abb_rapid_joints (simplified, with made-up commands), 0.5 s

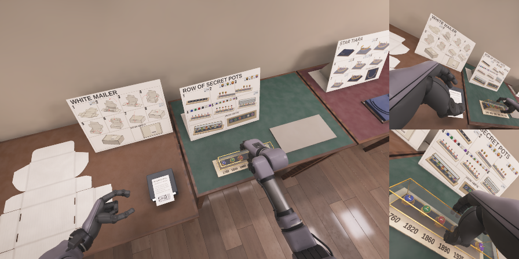R joints -5 15 97 13 -54 2, 461 -359 58, 1 -2 -100, 100 0 1, 45, tips 15 16 125, 23 76 125, 5 76 126, -12 43 56, -28 40 51. L joints -26 23 134 52 -51 51, 369 171 236, 8 -90 -43, -96 -19 22, 48, tips 15 -15 124, 23 -78 126, 5 -78 126, -11 -40 66, -27 -37 59. Torso joints 581. Base. Head -17 60. Camera 223 -20 877, 47 -15 -87, -30 -96 0
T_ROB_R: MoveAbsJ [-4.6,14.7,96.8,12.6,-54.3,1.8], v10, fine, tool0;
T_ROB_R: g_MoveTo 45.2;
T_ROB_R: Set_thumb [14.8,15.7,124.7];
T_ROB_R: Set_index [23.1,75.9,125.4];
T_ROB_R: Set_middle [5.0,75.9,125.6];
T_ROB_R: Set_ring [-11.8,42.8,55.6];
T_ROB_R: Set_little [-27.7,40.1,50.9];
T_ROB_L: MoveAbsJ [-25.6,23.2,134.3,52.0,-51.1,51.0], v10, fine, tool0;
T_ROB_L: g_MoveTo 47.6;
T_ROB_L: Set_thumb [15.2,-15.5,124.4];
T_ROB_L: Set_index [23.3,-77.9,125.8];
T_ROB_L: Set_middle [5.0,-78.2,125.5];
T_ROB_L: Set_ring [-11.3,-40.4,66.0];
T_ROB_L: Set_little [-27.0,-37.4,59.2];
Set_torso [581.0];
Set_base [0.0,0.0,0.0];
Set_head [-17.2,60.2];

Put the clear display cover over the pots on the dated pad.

T_ROB_R: MoveAbsJ [-4.7,14.5,96.7,12.4,-54.2,1.7], v10, fine, tool0;
T_ROB_R: g_MoveTo 56.1;
T_ROB_R: Set_thumb [14.5,9.2,124.6];
T_ROB_R: Set_index [23.7,82.1,125.5];
T_ROB_R: Set_middle [5.0,82.6,125.8];
T_ROB_R: Set_ring [-11.7,42.3,57.1];
T_ROB_R: Set_little [-27.6,39.6,51.9];
T_ROB_L: g_MoveTo 47.7;
T_ROB_L: Set_thumb [15.3,-15.3,124.4];
T_ROB_L: Set_index [23.4,-78.0,125.8];
T_ROB_L: Set_middle [5.0,-78.3,125.5];
T_ROB_L: Set_ring [-11.5,-40.4,66.1];
T_ROB_L: Set_little [-27.1,-37.5,59.1];
